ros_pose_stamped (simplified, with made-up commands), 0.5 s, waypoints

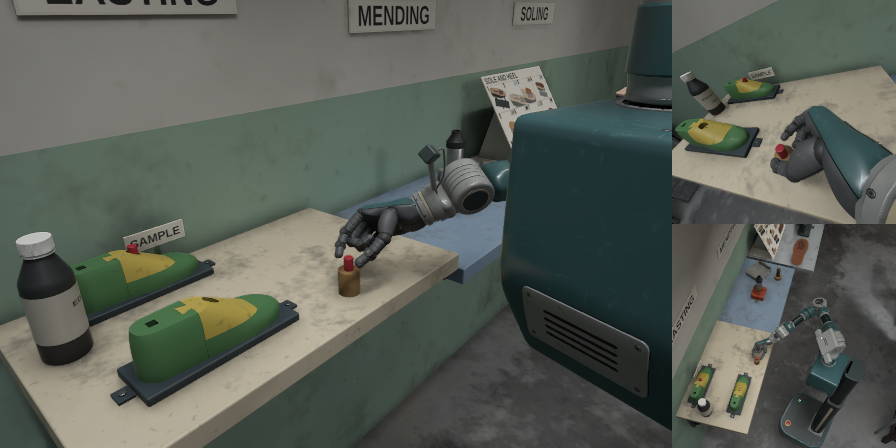R 460 45 67, -16 80 -58, 98 19 0, 19, tips 15 23 124, 15 71 125, 6 43 75, -10 40 66, -22 39 60. Base. Camera -136 427 413, 80 -47 -38, -53 -85 -4
pose: {position: {x: 0.4604, y: 0.0451, z: 0.0668}, orientation: {x: -0.564, y: -0.686, z: -0.292, w: 0.354}}
gripper: {position: 0.0187}
thumb: {thumb_x: 0.0154, thumb_y: 0.0234, thumb_z: 0.1243}
index: {index_x: 0.0153, index_y: 0.0707, index_z: 0.1252}
middle: {middle_x: 0.0061, middle_y: 0.0435, middle_z: 0.0745}
ring: {ring_x: -0.0099, ring_y: 0.0400, ring_z: 0.0662}
little: {little_x: -0.0215, little_y: 0.0391, little_z: 0.0596}
base: {forward: 0.0000, left: 0.0000, turn_left: 0.000}

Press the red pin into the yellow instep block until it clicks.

pose: {position: {x: 0.4599, y: 0.0446, z: 0.0667}, orientation: {x: -0.564, y: -0.686, z: -0.293, w: 0.354}}
gripper: {position: 0.0094}
thumb: {thumb_x: 0.0155, thumb_y: 0.0306, thumb_z: 0.1244}
index: {index_x: 0.0154, index_y: 0.0643, index_z: 0.1253}
middle: {middle_x: 0.0058, middle_y: 0.0435, middle_z: 0.0747}
ring: {ring_x: -0.0098, ring_y: 0.0401, ring_z: 0.0667}
little: {little_x: -0.0212, little_y: 0.0391, little_z: 0.0604}
base: {forward: 0.0000, left: -0.0001, turn_left: 0.000}
